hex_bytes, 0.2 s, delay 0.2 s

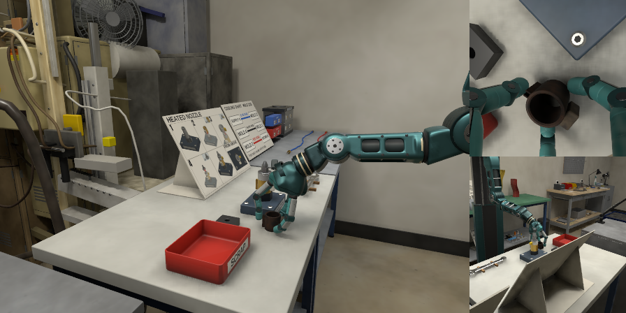R 98 344 721, -33 94 6, 93 34 -17, 50, tips 0 -33 153, 30 17 153, -29 16 153. Base. Camera 369, 0 24 97, 100 0 0

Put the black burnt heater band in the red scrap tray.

800800800800800800CC180080E7FA7ED7F58008137F5800800800800
